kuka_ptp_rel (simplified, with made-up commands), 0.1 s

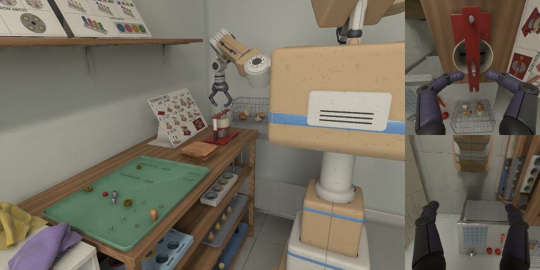R joints 141 -10 -100 90 -68 49 106, 284 15 329, 0 0 -100, 0 100 0, 126, tips 0 -74 146, 0 74 147. L joints -48 132 11 64 -51 40 14, 416 610 192, 11 2 -99, 0 100 2, 37, tips 0 32 132, 0 -22 131. Torso joints 544. Base. Camera -885 27 518, 83 46 -33, 47 -88 -5

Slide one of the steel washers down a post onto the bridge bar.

L: GRIP(28.5)
L: SET_thumb({thumb_x 0.0, thumb_y -1.5, thumb_z 0.2})
